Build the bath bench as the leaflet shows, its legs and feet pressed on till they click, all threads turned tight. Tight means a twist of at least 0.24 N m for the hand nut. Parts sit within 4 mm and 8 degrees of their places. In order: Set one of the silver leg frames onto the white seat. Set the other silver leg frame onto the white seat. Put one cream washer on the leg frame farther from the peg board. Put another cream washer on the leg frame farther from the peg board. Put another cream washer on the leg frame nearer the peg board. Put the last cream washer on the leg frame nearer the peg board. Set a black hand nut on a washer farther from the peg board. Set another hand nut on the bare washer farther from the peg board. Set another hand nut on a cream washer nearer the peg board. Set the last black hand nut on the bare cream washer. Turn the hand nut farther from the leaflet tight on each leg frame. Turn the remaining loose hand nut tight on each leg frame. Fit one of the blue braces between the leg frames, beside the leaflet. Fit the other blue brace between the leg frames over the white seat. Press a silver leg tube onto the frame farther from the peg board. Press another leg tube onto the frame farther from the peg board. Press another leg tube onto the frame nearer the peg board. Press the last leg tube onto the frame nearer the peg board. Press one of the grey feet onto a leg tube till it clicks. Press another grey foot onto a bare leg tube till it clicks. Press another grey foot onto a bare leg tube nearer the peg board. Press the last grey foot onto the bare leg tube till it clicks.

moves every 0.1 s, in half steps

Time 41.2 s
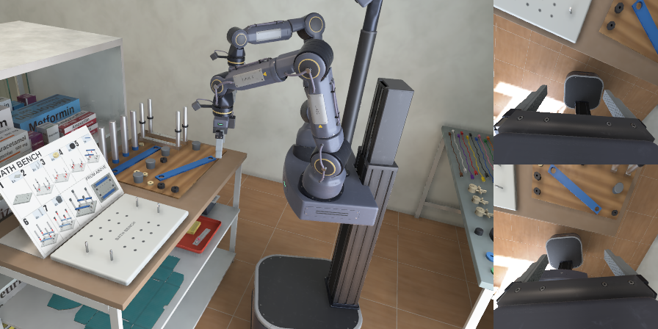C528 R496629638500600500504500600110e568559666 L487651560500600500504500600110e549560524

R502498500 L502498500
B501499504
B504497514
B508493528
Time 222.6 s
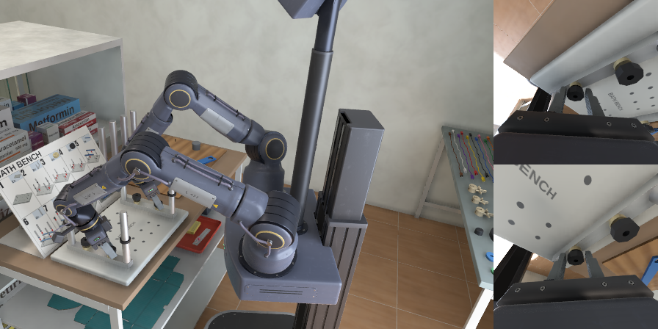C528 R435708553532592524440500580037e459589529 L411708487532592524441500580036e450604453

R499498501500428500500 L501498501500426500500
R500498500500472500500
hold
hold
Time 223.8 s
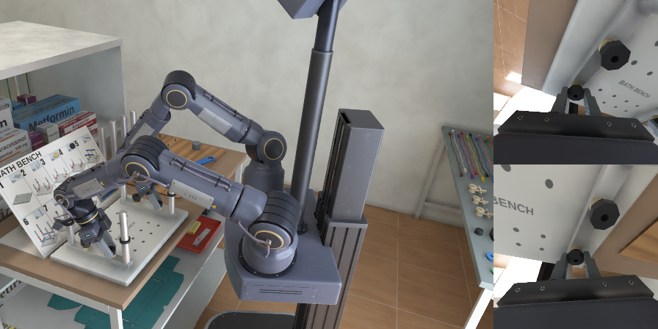C528 R435708553540592499502500600030e456592536 L412708487540592499502500600030e448611460

R501498499501624501500 L501500499501624501500
R501500499501622501500 L501500499501622501500
R500500497500622500500e508484537 L500500497500622500500
R499498499500624500500 L499500499500624500500
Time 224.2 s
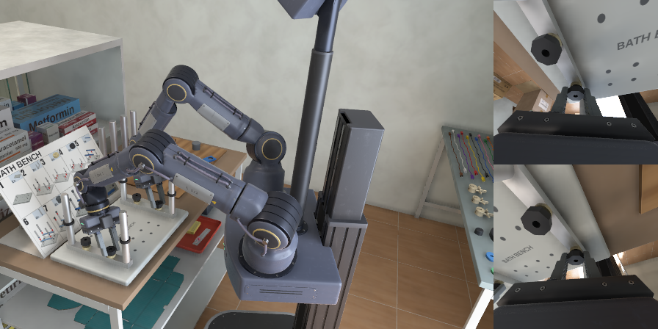C528 R435708552525592469578500562030e457590545 L411708486525592469578500562030e451610469

R499498499500620500500 L499500499500620500500
R499498499500612500500e521474524 L499500501500612500500
R500498500500572500500 L501500501500574500500
R501498501500528500500
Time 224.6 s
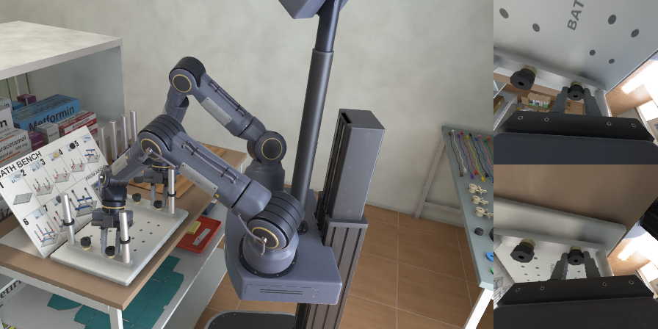C528 R434708552497592460600500494029e461585550 L411708486497592460600501494030e455601471

L503498503501506499500
R501498501500500500500
hold
R501498499500500500510 L503500500500498500510
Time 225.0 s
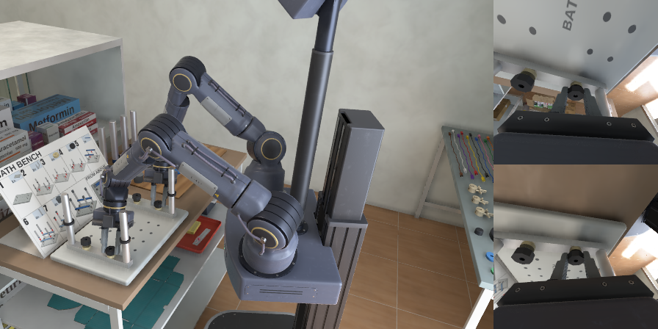C528 R434708552496592460600500492029e461585550 L411708486496592460600500491030e455601471

R501498499500496500507 L503500500500496500507
R501498499500486500500 L503500500500486500500
R503498497500448500500 L503500500501448501500
R504498499500406500500e479528476 L504500499501406501500
